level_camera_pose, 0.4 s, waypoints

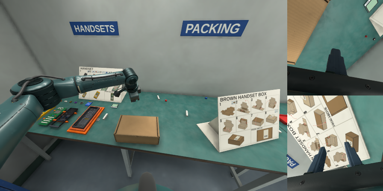R 602 398 185, -10 39 92, -16 90 -40, 44. L -61 369 486, 1 92 38, -31 -36 88, 0. Base. Camera 549, 0 57 82, 100 0 0
R650600296490539592484590460044 L485592371501592538469464588000 B500500500

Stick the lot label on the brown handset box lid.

B518440510
